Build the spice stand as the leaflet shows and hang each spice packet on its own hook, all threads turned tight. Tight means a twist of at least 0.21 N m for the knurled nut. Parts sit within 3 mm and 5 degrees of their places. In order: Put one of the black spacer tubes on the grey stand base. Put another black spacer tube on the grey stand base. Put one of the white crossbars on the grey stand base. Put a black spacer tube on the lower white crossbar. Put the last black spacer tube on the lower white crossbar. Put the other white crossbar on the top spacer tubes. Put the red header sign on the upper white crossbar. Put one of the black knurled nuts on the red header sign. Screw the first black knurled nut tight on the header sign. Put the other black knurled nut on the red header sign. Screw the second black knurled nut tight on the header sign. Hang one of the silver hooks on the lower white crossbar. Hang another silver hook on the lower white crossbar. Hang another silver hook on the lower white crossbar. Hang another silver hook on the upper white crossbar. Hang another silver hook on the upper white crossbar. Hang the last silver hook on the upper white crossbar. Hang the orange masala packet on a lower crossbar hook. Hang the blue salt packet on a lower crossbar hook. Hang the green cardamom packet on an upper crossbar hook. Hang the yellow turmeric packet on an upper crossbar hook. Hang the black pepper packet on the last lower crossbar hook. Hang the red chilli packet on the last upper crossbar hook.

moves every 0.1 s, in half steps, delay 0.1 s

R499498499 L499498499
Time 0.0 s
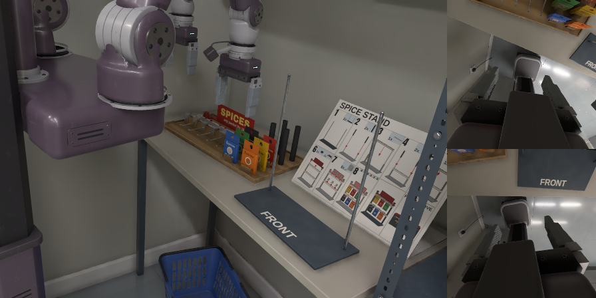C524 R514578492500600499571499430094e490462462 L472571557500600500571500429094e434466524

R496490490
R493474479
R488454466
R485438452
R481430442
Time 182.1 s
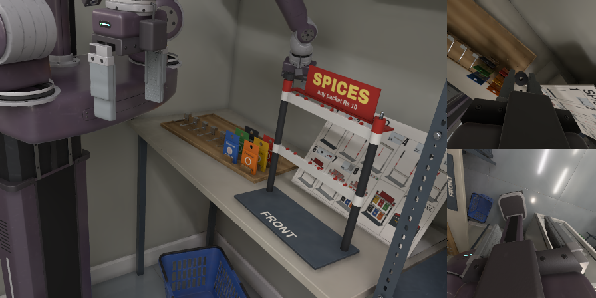C524 R469546389500600500453500412094e421447415 L568582562512595528591500459029e511483522

L512428414499524499500
L513430409499526499500
L511432408500528500500
L513436406500528500500
L514438405500530500500
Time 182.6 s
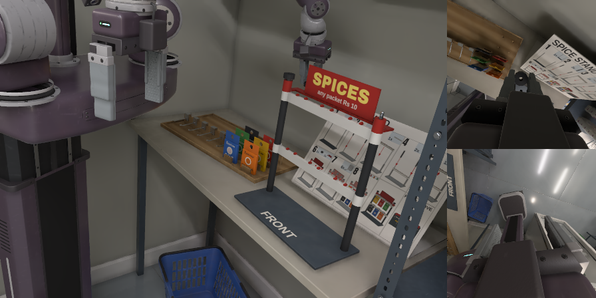C524 R469546389500600500453500412094e421447415 L571564539519595525579500439029e504471509

L514440405500530500500e475478465
L514442402499530499500e477480466
L514444399499532499500e481482468
L513446398500532500500e487484468
L511452397500532500500e490488468
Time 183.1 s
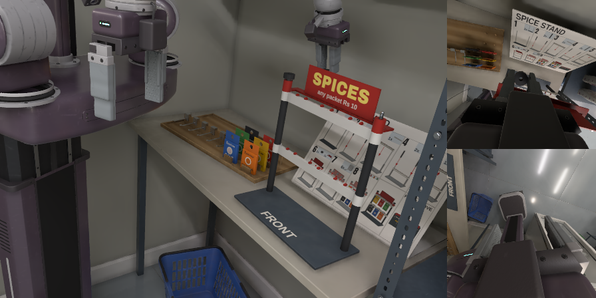C524 R469546389500600500453500412094e420447415 L575549513526595519559500419029e498465500

L513458395500532500500e493492470
L513464392499534499500
L511472388499534499500
L508484388499534501500
L508494385499536501500
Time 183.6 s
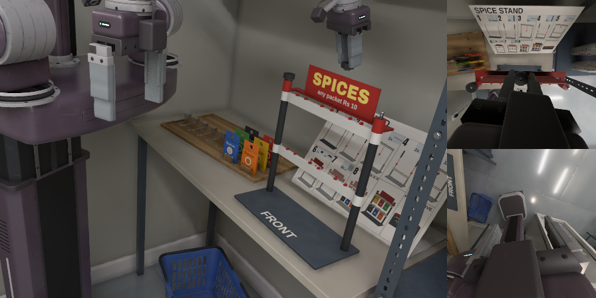C524 R469546389500600500453500412094e420447415 L579539484531594512532501405029e498464491

L507508387497534500500
L505518388497534500500
L506530391499534501500
L507536398499530501500
L507534418497524500500
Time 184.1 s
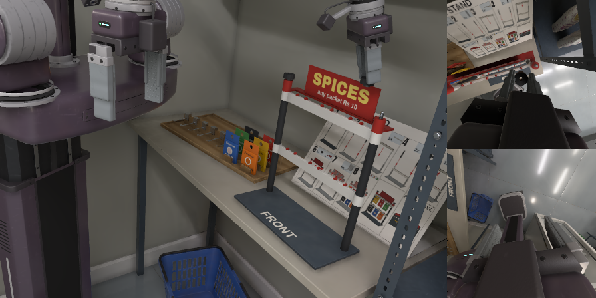C524 R469546389500600500453500412094e420447415 L581544455531595502502501400029e504470480

L505526443497518500500
L501514470
hold
L497498500500502500500
hold
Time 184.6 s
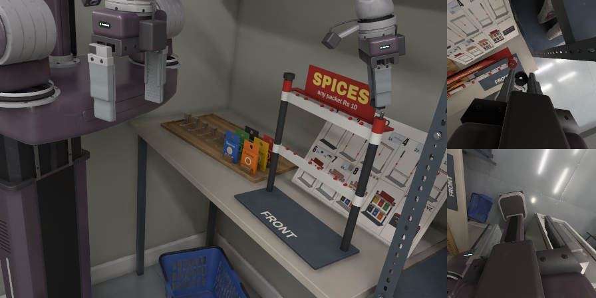C524 R469546389500600500453500412094e420447415 L582549444531595497492500400029e506473477

hold
hold
hold
hold
L497498503
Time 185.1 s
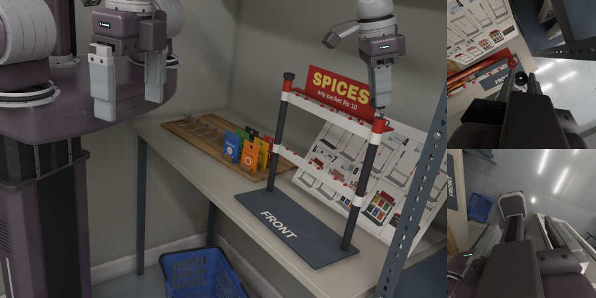C524 R469546389500600500453500412094e420447415 L582549444531595498491500400029e507473477

hold
hold
hold
L513500515
L527502529
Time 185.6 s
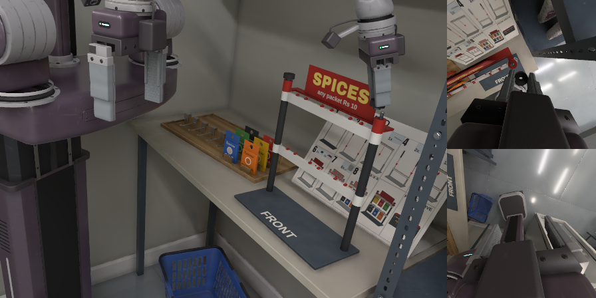C524 R469546389500600500453500412094e420447415 L583549446531595498491500400029e507474477

L529506531
L520512522
L510512513
L503510503
L500506500
